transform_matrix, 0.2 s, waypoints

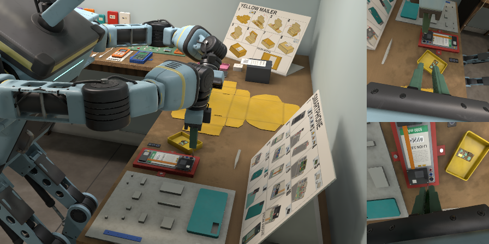R 547 16 80, 0 0 -100, -11 99 0, 8. L 529 181 126, -4 -72 -70, -100 6 0, 20. Base. Camera 728 -940 676, -19 86 -48, 97 24 4
right matrix: -0.994 -0.110 0.003 0.547 -0.110 0.994 0.003 0.016 -0.004 0.003 -1.000 0.080; gripper: 0.008
left matrix: -0.048 -0.998 -0.043 0.529 -0.695 0.064 -0.716 0.181 0.717 -0.005 -0.697 0.126; gripper: 0.020
base: 0.000 0.000 0.000

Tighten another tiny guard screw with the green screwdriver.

right matrix: -0.826 -0.563 0.011 0.547 -0.563 0.826 -0.003 0.015 -0.008 -0.009 -1.000 0.080; gripper: 0.000
